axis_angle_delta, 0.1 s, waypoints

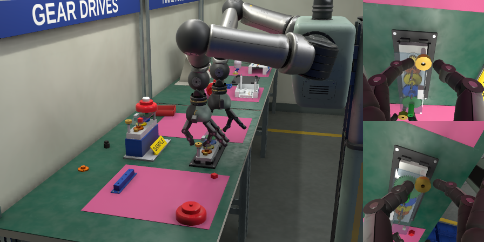R 405 -81 84, 0 0 -100, -93 -38 0, 30, tips 0 -25 145, 23 96 135, 0 23 147, -23 98 133. L 447 88 85, 0 -1 -100, 100 -1 0, 29, tips 0 24 145, 23 -103 129, 0 -22 147, -23 -100 131. Base. Camera 115 1469 642, 26 -91 -32, -96 -27 -1

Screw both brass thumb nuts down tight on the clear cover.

right position: 0.0 0.0 0.0; rotation: -0.01 0.04 -1.00 1.5; gripper: 1.9; thumb: 0.0 0.5 0.0; index: 0.0 0.6 -0.6; middle: 0.0 -0.6 -0.1; ring: 0.0 0.3 -0.4
left position: 0.0 0.0 0.0; rotation: -0.01 0.04 -1.00 1.5; gripper: 0.8; thumb: 0.0 -0.6 0.0; index: 0.0 0.0 0.0; middle: 0.0 0.6 0.0; ring: 0.0 -0.3 -0.2
base: 0.0 -0.1 0.0
